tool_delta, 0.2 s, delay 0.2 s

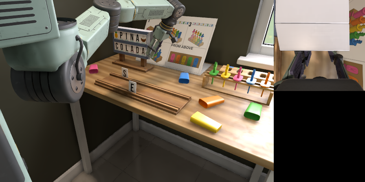R 81 319 1016, -36 89 27, 60 0 80, 46. Camera 426, -1 48 88, 100 2 0

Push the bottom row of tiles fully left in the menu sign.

R472497482495503500540
